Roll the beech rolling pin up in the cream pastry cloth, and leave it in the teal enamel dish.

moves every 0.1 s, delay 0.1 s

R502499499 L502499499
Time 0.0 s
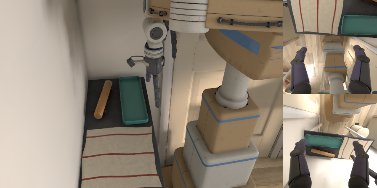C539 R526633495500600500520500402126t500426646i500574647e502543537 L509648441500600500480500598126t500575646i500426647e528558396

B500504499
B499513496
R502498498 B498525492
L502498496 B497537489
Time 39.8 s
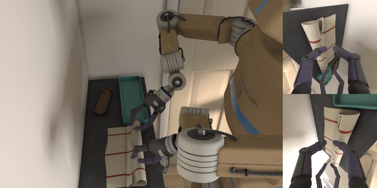C539 R493690438434568469570571506016t500483646i500516647e527618512 L496690399430568520430429494015t500516646i500484646e531612341

R500510499 L500510498
R499507499 L499507498
R489502498 L489503498e500497495
R477500497 L477500497
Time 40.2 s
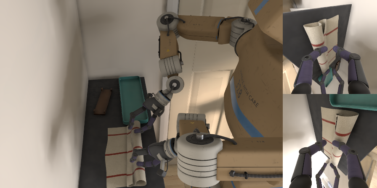C539 R490693438434568468570571506013t500483646i500513646e528620513 L493694398430568520430429494012t500516646i500488645e531613340

R470499496i500504501 L470499496i500495502
R467499496 L467500496i500494502
R466502497i500507502 L466502496i500492502
R468504497i500508502 L467504496i500490503
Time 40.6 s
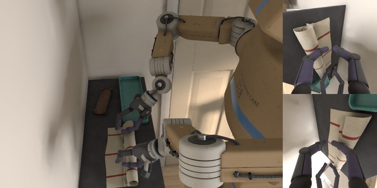C539 R475694437434569468571570506012t500483646i500512645e527619511 L479694397430568520429429494010t500516646i500489645e531612337

R473504497i500508502 L472505496i500490503
R479503498i500508502e496501490 L478504497i500490502
R490495499e497495495 L489503498
R502486500 Li500494501
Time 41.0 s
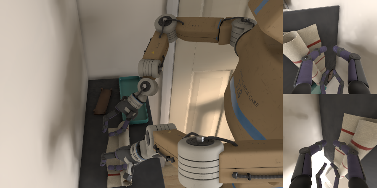C539 R466695436435569468571570506018t500483646i500517647e526620508 L469695396430569520429430494017t500516646i500482647e531613337

R518483501i500501500
R530486501i500497499
R531492501i500496499 Li500498500
R525497501
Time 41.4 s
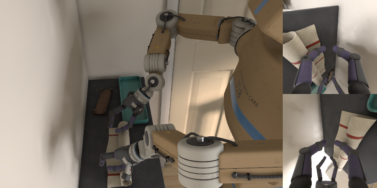C539 R476689437434568468570571506019t500483646i500518647e527616511 L469695396430569520429430494018t500516646i500481648e531614337

R514499500 L501501499i500499500
R505499499 Li500499500
Ri500499500
Li500500499
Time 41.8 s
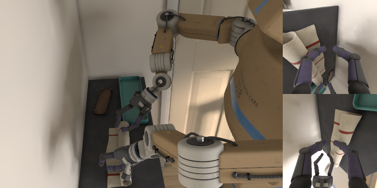C539 R479689437434568468570571506017t500483646i500516647e527617512 L469695396430569520429430494017t500516646i500482647e531614337

hold
hold
hold
hold
Li500499501
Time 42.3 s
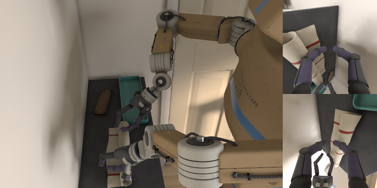C539 R479689437434568468570571506017t500483646i500516647e527617512 L469695396430569520429430494016t500516646i500484646e531614337

hold
R502500499
R503505500
R503508500500501500500
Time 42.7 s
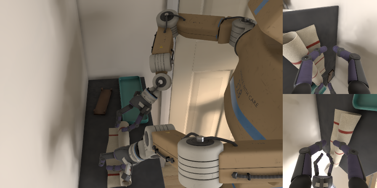C539 R480691437434568468570571506017t500483646i500516647e527618512 L469695396430569520429430494015t500516646i500484647e531614337

R502508500 Li500498500
R501506499500500500500 L503498500
R501503500 L505492500
Ri500503501 L510487500
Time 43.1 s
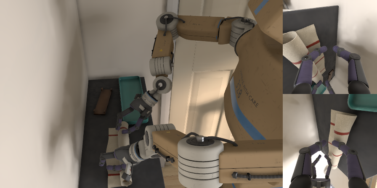C539 R480693437434568469571571506013t500483646i500512645e527620512 L469694396430569520429430494016t500516646i500483647e531613337

Ri500505501 L520487500e500490498
Ri500506502 L528492502i500501500e500492501
Ri500507502 L530497502
Ri500508503 L526502502
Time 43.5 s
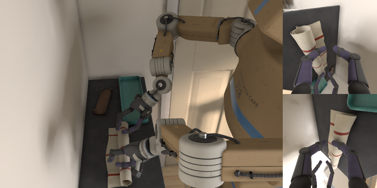C539 R480693437434568468571571506013t500483646i500513645e528620512 L480691397430568520430429494016t500516646i500483647e531610336

L514507501
R496500499i500509503 L500507500
R485499498 L485503498
R475499497i500510503 L474501497
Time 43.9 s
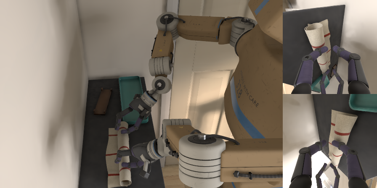C539 R477693437434568468570571506014t500483646i500513646e527619511 L480693397430568520430429494011t500516646i500488645e531612337

R468500497e494497488 L468500496i500494502
R467501497i500510502 L466501496i500493502
R467504497 L466503496i500491502
R468506498i500510502 L468504496i500490502
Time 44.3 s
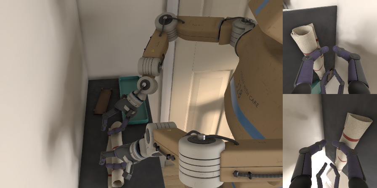C539 R462693436434569468571570506015t500483646i500515646e525619506 L465694396430569520429430494012t500516646i500488646e531613338

R473506498 L473505497i500491502
R481503499i500509502 L480505498i500491502
R494493500 L492503498i500492502
R507485499t500491500i500516500
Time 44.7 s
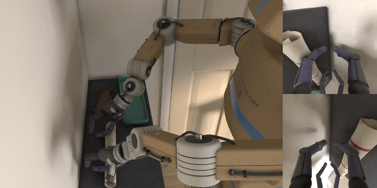C539 R453694435435569469571570506022t500483646i500522648e523619502 L456695395430569520429430494016t500516646i500484647e531616341

R518482498500500499500t500482500i500522498
R523485495502501495500t500484500i500512498
R519491488504502490500i500503499
R513495482506502486500 L501502499
